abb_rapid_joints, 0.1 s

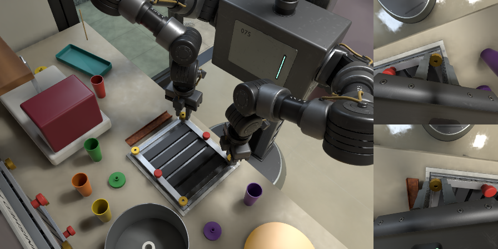R joints 119 15 -110 136 -62 11 -164, 362 -115 49, 0 0 -100, -22 98 0, 25. L joints 118 14 -110 129 -63 13 164, 391 107 51, -1 0 -100, 62 78 0, 26. Torso joints 629. Base. Camera 855 281 886, -46 -35 -82, -64 77 3
T_ROB_R: MoveAbsJ [118.7,14.6,-109.8,135.6,-62.0,11.3,-163.9], vmax, fine, tool0;
T_ROB_R: g_MoveTo 25.3;
T_ROB_L: MoveAbsJ [117.6,14.5,-110.1,128.7,-63.4,13.4,164.0], vmax, fine, tool0;
T_ROB_L: g_MoveTo 25.9;
Set_torso [628.9];
Set_base [0.0,0.0,0.0];

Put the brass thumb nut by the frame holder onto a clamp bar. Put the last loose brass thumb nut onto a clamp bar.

T_ROB_R: MoveAbsJ [118.6,14.4,-110.3,135.6,-61.7,10.8,-156.9], vmax, fine, tool0;
T_ROB_R: g_MoveTo 17.3;
T_ROB_L: MoveAbsJ [117.3,14.3,-110.3,128.7,-63.4,13.0,157.0], vmax, fine, tool0;
T_ROB_L: g_MoveTo 17.9;
Set_base [-0.1,0.0,0.0];
